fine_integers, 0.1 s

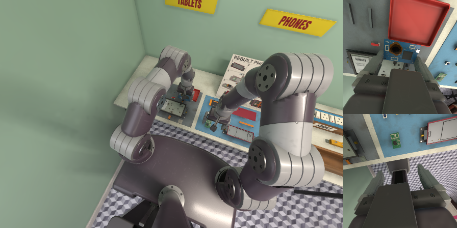R 339 -91 165, 0 0 -100, 0 -100 0, 94. L 509 125 65, 0 0 -100, 0 -100 0, 87. Camera 2 23 842, 41 16 -90, 36 -93 0
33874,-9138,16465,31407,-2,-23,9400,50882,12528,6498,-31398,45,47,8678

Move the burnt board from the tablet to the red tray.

33845,-9139,16461,31414,-27,-30,9400,55372,10913,6489,-31402,-13,-114,7711
